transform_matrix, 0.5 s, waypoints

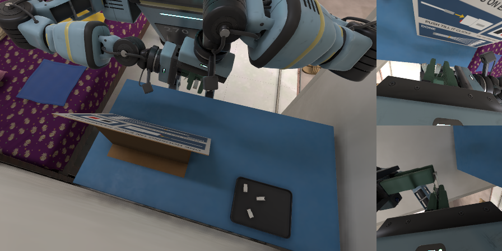R 387 95 280, 4 98 -20, -2 -20 -98, 1. L 433 81 293, 0 -19 -98, -6 -98 19, 19. Base. Camera 738 126 699, -42 -9 -90, -21 98 0
right matrix: 0.999 -0.016 0.043 0.387 -0.045 -0.203 0.978 0.095 -0.007 -0.979 -0.203 0.280; gripper: 0.001
left matrix: 0.998 -0.062 -0.004 0.433 -0.062 -0.979 -0.194 0.081 0.008 0.194 -0.981 0.293; gripper: 0.019
base: 0.000 0.000 0.000

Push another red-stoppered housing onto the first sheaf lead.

right matrix: 0.999 -0.016 0.043 0.386 -0.045 -0.202 0.978 0.095 -0.007 -0.979 -0.203 0.280; gripper: 0.000
left matrix: 0.998 -0.062 -0.001 0.446 -0.061 -0.979 -0.194 0.083 0.011 0.194 -0.981 0.297; gripper: 0.016
